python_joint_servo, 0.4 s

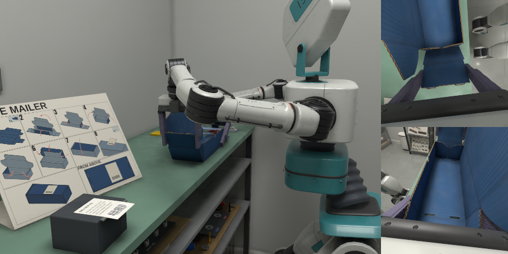R joints 94 60 -103 89 -32 61 -81, 488 -161 880, -1 82 -57, 100 1 0, 124. L joints 102 37 -82 92 -76 98 -30, 479 145 947, 1 -13 -99, -100 -3 0, 110. Torso joints 244. Base. Camera 20 1237 1249, 35 -91 -20, -93 -36 -1
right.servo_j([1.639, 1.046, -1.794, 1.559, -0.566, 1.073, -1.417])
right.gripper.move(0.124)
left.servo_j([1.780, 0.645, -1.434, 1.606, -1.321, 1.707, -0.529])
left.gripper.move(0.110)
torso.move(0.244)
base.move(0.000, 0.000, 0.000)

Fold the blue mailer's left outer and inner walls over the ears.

right.servo_j([1.641, 1.045, -1.795, 1.561, -0.569, 1.073, -1.414])
right.gripper.move(0.123)
left.servo_j([1.781, 0.648, -1.433, 1.609, -1.321, 1.703, -0.514])
left.gripper.move(0.125)
